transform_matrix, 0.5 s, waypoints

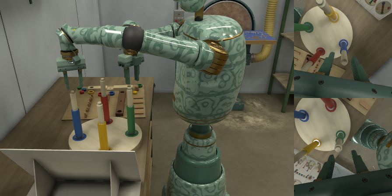R 355 108 308, -1 0 -100, -74 -67 0, 44. L 600 148 311, 0 2 -100, 97 25 0, 44. Base. Camera 359 1213 769, -5 -89 -45, -100 7 -2
right matrix: 0.671 -0.741 -0.005 0.355 -0.741 -0.671 0.003 0.108 -0.006 0.002 -1.000 0.308; gripper: 0.044
left matrix: -0.246 0.969 -0.003 0.600 0.969 0.246 0.016 0.148 0.016 0.001 -1.000 0.311; gripper: 0.044
base: 0.000 0.000 0.000

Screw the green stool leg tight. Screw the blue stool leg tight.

left matrix: -0.245 0.969 -0.004 0.600 0.969 0.245 0.016 0.147 0.016 0.001 -1.000 0.311
base: 0.007 0.040 -0.105
